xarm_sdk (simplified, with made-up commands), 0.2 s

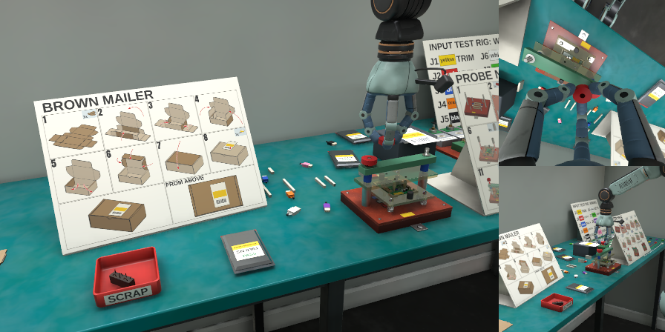R 374 42 166, 0 1 -100, 1 100 1, 23, tips 0 -19 146, 18 10 147, -16 9 147. Base. Camera -232 486 424, 89 -24 -39, -28 -96 -5
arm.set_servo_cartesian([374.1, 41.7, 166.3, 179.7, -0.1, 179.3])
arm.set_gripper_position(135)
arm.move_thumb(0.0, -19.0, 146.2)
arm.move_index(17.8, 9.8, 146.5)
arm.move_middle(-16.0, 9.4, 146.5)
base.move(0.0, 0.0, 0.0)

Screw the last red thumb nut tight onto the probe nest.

arm.set_servo_cartesian([377.5, -6.2, 169.5, 180.1, -0.3, 206.3])
arm.set_gripper_position(47)
arm.move_thumb(0.0, -6.8, 140.4)
arm.move_index(1.3, 0.4, 137.6)
arm.move_middle(0.2, 0.5, 137.7)
